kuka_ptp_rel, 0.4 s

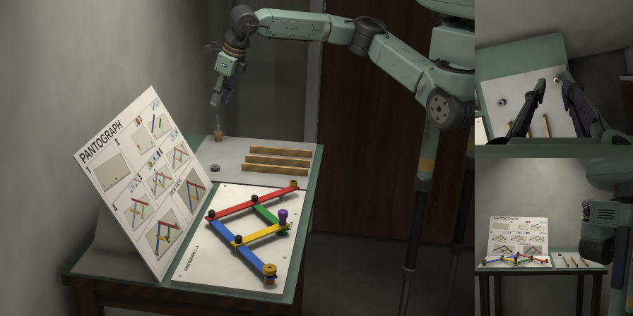R joints 104 106 -84 81 -88 83 40, 536 -575 140, 17 -29 -94, -88 -48 -1, 29. Torso joints 619. Base. Camera 1481 759 706, -55 -72 -42, -79 61 0

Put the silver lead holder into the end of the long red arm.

PTP_REL {A1 -0.17, A2 -1.00, A3 -1.00, A4 -0.63, A5 -0.73, A6 -0.80, A7 -0.20}
